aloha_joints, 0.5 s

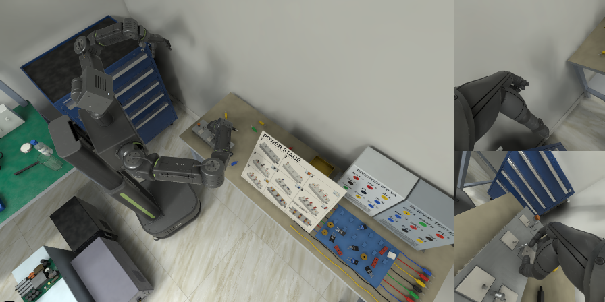R joints 91 48 -108 102 118 -47 -67, 468 -112 47, 12 2 -99, -23 97 0, 11, tips 14 22 90, 15 55 92, 6 37 54, -9 36 48, -18 35 44. L joints 145 79 -116 119 89 -81 40, 448 331 312, 0 0 -100, -100 0 0, 81, tips 13 10 103, 18 -89 104, 3 -90 105, -11 -90 102, -24 -88 86. Torso joints 680. Base. Camera 182 -801 1211, 21 42 -88, 83 -55 -7
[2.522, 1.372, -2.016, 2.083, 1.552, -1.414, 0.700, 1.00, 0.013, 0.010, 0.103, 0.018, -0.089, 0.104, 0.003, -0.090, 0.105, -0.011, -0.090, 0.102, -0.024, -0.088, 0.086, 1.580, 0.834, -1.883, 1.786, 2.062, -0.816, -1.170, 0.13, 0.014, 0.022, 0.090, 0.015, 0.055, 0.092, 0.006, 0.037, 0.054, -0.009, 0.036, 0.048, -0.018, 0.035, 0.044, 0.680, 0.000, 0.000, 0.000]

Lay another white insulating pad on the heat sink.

[2.522, 1.373, -2.016, 2.083, 1.552, -1.414, 0.699, 1.00, 0.013, 0.010, 0.103, 0.018, -0.089, 0.104, 0.003, -0.090, 0.105, -0.011, -0.090, 0.102, -0.024, -0.088, 0.086, 1.565, 0.836, -1.884, 1.787, 2.050, -0.797, -1.179, 0.00, 0.013, 0.025, 0.089, 0.016, 0.049, 0.090, 0.006, 0.037, 0.055, -0.009, 0.036, 0.048, -0.018, 0.034, 0.044, 0.680, 0.000, 0.000, 0.000]
